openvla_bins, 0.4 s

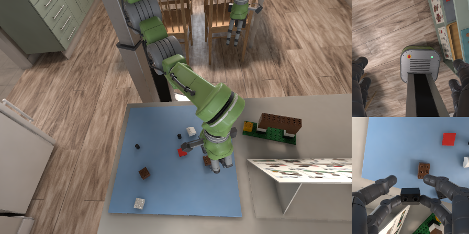R 116 120 576, 13 55 82, -29 -77 56, 40, tips 19 -28 146, 18 28 146, -18 21 146, -18 -21 146. L 293 -405 922, 13 55 83, -42 79 -45, 126, tips 18 74 147, 18 -74 147, -18 -74 147, -18 74 147. Base. Camera 1565, -13 -55 -83

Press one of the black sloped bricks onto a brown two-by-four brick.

197 91 132 135 151 164 81 128 128 128 128 128 128 128 128 128 128 128 128 128 128 128 128 128 128 255 128 128 128 128 128 128 128 128 128 128 128 128 128 128 128
